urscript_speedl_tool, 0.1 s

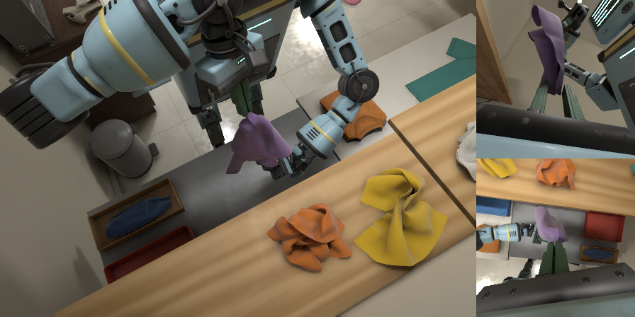R -16 471 292, 17 94 -31, -68 -12 -73, 2. L 15 742 305, -55 -82 -18, -30 0 95, 26. Base. Camera 1045, -5 93 37, 100 6 0

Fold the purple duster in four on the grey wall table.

speedl(in_tool([0.000, 0.000, 0.000, 0.00, 0.00, 0.00]), a=5) # right
rq_move(247) # right
speedl(in_tool([0.000, 0.000, 0.000, 0.00, 0.00, 0.00]), a=5) # left
rq_move(200) # left
set_base([0.000, 0.000, 0.00])
